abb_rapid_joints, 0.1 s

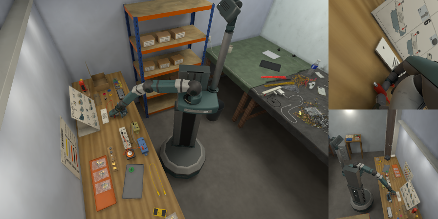R joints 95 89 50 0 -27, -4 -721 -2, -29 -9 -95, 29 -96 0, 1, tips 18 34 106, 19 57 107, 7 44 67. Torso joints 794. Base. Camera 1029 -130 1311, -66 -6 -75, -9 100 0
MoveAbsJ [94.9,89.3,49.8,0.4,-27.4], vmax, fine, tool0;
g_MoveTo 1.3;
Set_thumb [18.1,34.0,106.0];
Set_index [18.8,57.0,107.5];
Set_middle [6.7,43.6,67.3];
Set_torso [794.2];
Set_base [0.0,0.0,0.0];

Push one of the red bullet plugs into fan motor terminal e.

MoveAbsJ [94.0,88.2,51.4,1.8,-19.9], vmax, fine, tool0;
g_MoveTo 0.0;
Set_thumb [18.1,37.5,104.4];
Set_index [19.5,52.9,105.7];
Set_middle [6.7,43.6,64.3];
